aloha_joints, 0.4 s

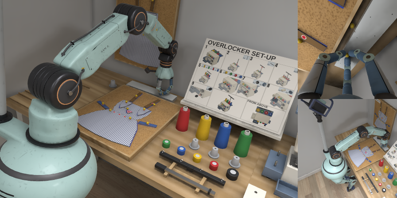R joints 6 51 65 1 55 -4, 613 -64 19, -1 0 -100, 100 -3 -1, 10, tips 0 -13 146, 11 6 147, -12 7 146. Torso joints 262. Base. Camera -525 -574 668, 78 40 -49, 50 -86 9
[0.099, 0.897, 1.141, 0.014, 0.960, -0.076, 0.07, 0.000, -0.013, 0.146, 0.011, 0.006, 0.147, -0.012, 0.007, 0.146, 0.262, 0.000, 0.000, 0.000]

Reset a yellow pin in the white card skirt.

[0.099, 0.897, 1.141, 0.014, 0.961, -0.076, 0.00, 0.000, -0.010, 0.145, 0.006, 0.003, 0.145, -0.007, 0.004, 0.145, 0.262, 0.000, 0.000, 0.000]
